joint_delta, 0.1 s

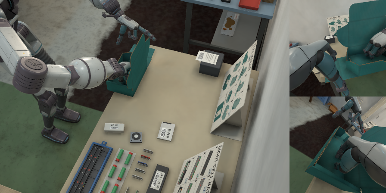R joints 111 39 -123 103 108 -21 -48, 638 -45 844, 15 3 -99, 0 100 2, 20, tips 21 39 152, 30 77 154, 6 81 155. L joints 20 48 -20 130 23 -51 59, 586 186 899, 24 -42 -88, -97 -8 -23, 119, tips 24 34 143, 30 -52 80, 6 -189 126. Torso joints 501. Base. Camera 1212 -1196 2352, -23 57 -79, 94 34 -3

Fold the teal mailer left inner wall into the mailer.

R499494491493490503505513t500491502i501507502m500500500 L505499499499502497499500t500503498i500501500m500500500 T499
